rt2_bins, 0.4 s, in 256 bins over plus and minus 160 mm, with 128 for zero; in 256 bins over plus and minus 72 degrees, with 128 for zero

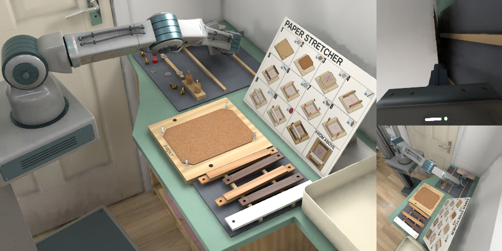R 750 179 56, 13 93 -34, -5 -34 -94, 0. Base. Camera -226 -1227 1065, 41 65 -64, 81 -58 -7

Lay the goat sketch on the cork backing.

0 128 126 146 125 129 128 255 128 128 128
